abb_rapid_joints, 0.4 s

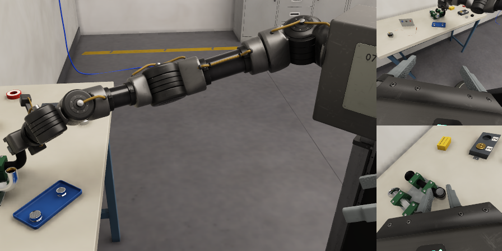R joints 65 43 -40 34 -15 -78 -87, 634 -769 105, -1 -78 -62, -100 1 0, 34. L joints 90 42 -68 117 -51 9 -96, 512 56 298, 18 -82 -54, -98 -10 -18, 110. Torso joints 732. Camera 1054 146 717, -67 -53 -52, -63 78 1
T_ROB_R: MoveAbsJ [65.3,42.8,-39.8,34.3,-14.8,-78.0,-87.0], vmax, fine, tool0;
T_ROB_R: g_MoveTo 33.8;
T_ROB_L: MoveAbsJ [89.9,42.1,-68.2,117.3,-51.4,8.8,-96.2], vmax, fine, tool0;
T_ROB_L: g_MoveTo 110.0;
Set_torso [732.3];

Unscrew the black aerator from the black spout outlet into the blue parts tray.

T_ROB_R: MoveAbsJ [65.5,42.6,-40.0,33.9,-14.7,-77.7,-87.2], vmax, fine, tool0;
T_ROB_R: g_MoveTo 0.0;
T_ROB_L: MoveAbsJ [89.9,42.1,-68.2,117.2,-51.4,8.9,-96.3], vmax, fine, tool0;
